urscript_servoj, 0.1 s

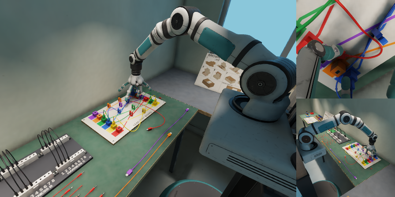R joints 20 65 67 1 49 -6, 680 -217 820, -3 2 -100, 97 -24 -3, 111, tips 0 -20 146, 111 -36 129, 69 94 130, -31 43 147, -110 -36 130. Torso joints 735. Base. Camera 162 532 1367, 41 -74 -54, -85 -52 7
servoj([0.3407, 1.1356, 1.1722, 0.0125, 0.8626, -0.1036])
rq_move(77)
set_thumb([0.000, -0.020, 0.146])
set_index([0.111, -0.036, 0.129])
set_middle([0.069, 0.094, 0.130])
set_ring([-0.031, 0.043, 0.147])
set_little([-0.110, -0.036, 0.130])
set_torso([0.735])
set_base([0.000, 0.000, 0.0000])

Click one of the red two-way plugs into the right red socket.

servoj([0.3353, 1.0846, 1.2673, -0.0001, 0.7936, -0.2207])
set_index([0.112, -0.036, 0.129])
set_middle([0.069, 0.095, 0.129])
set_little([-0.111, -0.036, 0.129])
